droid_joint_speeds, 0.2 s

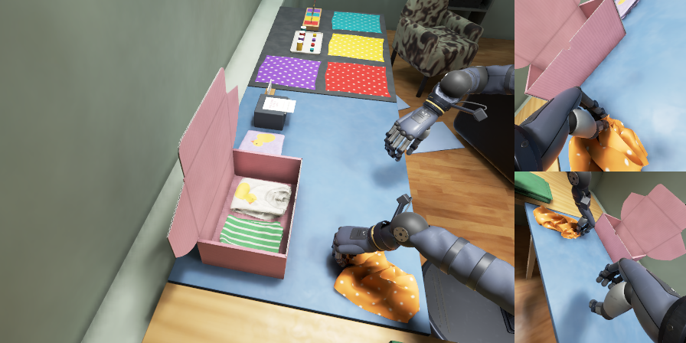R joints 53 40 -50 115 55 -73 20, 527 -93 934, 7 6 -100, 76 64 9, 36, tips 15 21 124, 21 72 125, 4 72 125, -13 72 121, -28 75 109. L joints 76 38 -91 78 62 -48 34, 663 194 817, -5 1 -100, -96 26 5, 0, tips 16 -37 125, 22 -52 126, 6 -52 127, -13 -48 121, -27 -49 109. Torso joints 652. Base. Camera 812 648 1588, 14 -66 -73, -98 -19 -1

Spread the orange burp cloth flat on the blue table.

[0.00, 0.00, 0.00, 0.01, 0.00, 0.00, 0.01, 0.62, 0.000, 0.000, 0.000, 0.000, 0.000, 0.000, 0.000, 0.000, 0.000, 0.000, 0.000, 0.000, 0.000, 0.000, 0.000, 0.08, 0.07, 0.04, 0.13, 0.03, -0.11, 0.01, 1.00, 0.000, 0.000, 0.000, 0.000, 0.000, 0.000, 0.000, 0.000, 0.000, 0.000, 0.000, 0.000, 0.000, 0.000, 0.000, 0.000, 0.000, 0.000, 0.00]
